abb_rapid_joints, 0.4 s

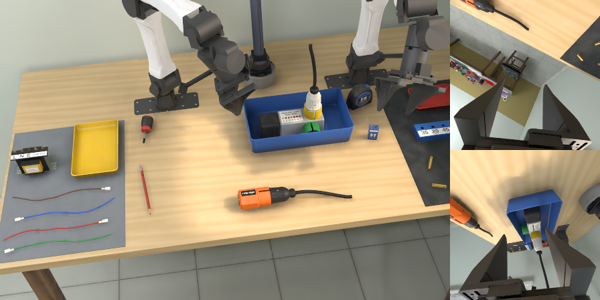R joints 36 -10 105 66 66 -49, 261 -107 164, 0 51 -86, -100 1 1, 75. L joints -2 2 80 60 73 11, 435 257 247, 59 -27 -76, -1 94 -34, 75. Camera 1383 -205 1250, -66 4 -75, 12 99 -6
T_ROB_R: MoveAbsJ [35.7,-9.6,104.8,66.2,65.7,-49.5], vmax, fine, tool0;
T_ROB_R: g_MoveTo 74.7;
T_ROB_L: MoveAbsJ [-2.3,2.4,80.1,60.4,73.0,10.9], vmax, fine, tool0;
T_ROB_L: g_MoveTo 75.0;

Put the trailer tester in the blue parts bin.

T_ROB_R: MoveAbsJ [34.0,-9.6,103.6,68.1,65.1,-51.3], vmax, fine, tool0;
